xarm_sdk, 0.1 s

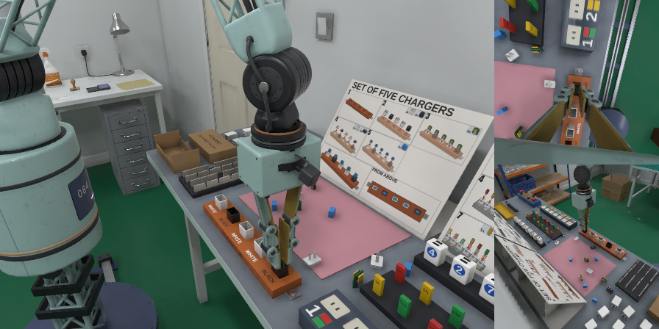R 644 -358 67, 0 0 -100, -91 -42 1, 13. Base. Camera 573 -895 536, 3 89 -45, 100 -6 -5
arm.set_servo_cartesian([643.7, -357.7, 66.5, 179.7, 0.0, -65.2])
arm.set_gripper_position(60)
base.move(0.0, 0.0, 0.0)

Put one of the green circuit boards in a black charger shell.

arm.set_servo_cartesian([643.6, -357.7, 66.4, 179.6, 0.0, -65.2])
arm.set_gripper_position(1)
